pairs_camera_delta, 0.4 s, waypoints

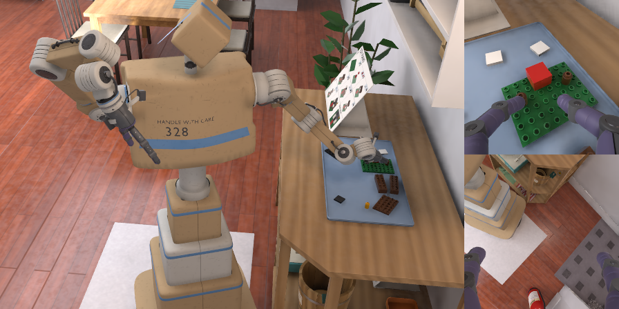R -232 -11 1371, 37 72 59, 58 31 -75, 126, tips 0 -74 146, 0 74 147. L 574 18 2153, 40 17 90, 86 29 -43, 37, tips 0 27 146, 0 -27 146. Base. Camera 2058, 2 -82 -57

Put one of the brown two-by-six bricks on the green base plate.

R: position x=+1 y=+1 z=-1 | L: position x=+54 y=+70 z=-87 rotation rx=-16.4 ry=-19.1 rz=-3.1 grip=+1 thumb thumb_x=+0 thumb_y=+1 thumb_z=+0 index index_x=+0 index_y=+0 index_z=+0 | base forward=+0 left=+0 turn_left=+0.0
